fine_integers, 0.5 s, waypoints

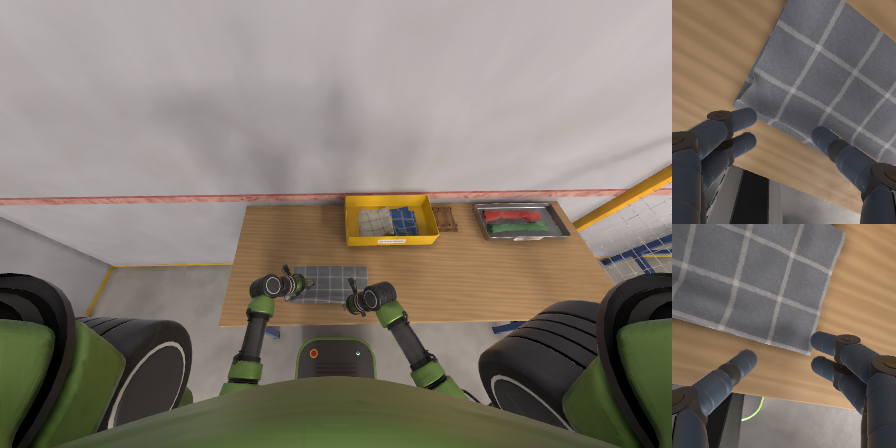R 311 -91 81, 31 -12 -94, 36 -91 23, 44, tips 0 -31 146, 12 30 147, -12 30 147. L 343 140 81, 9 -4 -100, 43 -90 7, 45, tips 0 32 146, 12 -30 147, -12 -30 147. Base. Head 0 58. Camera 100 0 978, 53 0 -85, 0 -100 0
31097,-9051,8113,28718,5901,4163,4445,0,-3134,14577,1151,3025,14682,-1152,3018,14700,34257,14009,8082,30068,6876,1163,4491,0,3159,14556,1152,-3041,14677,-1151,-3044,14668,0,0,0,-8,10136

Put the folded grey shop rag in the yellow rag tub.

31746,-6115,8069,30213,158,2835,4893,0,-3495,14574,1151,3380,14680,-1152,3300,14700,38888,10879,8066,31129,2972,-417,4903,0,3428,14554,1151,-3376,14675,-1151,-3244,14668,-8,4,2,-15,10134
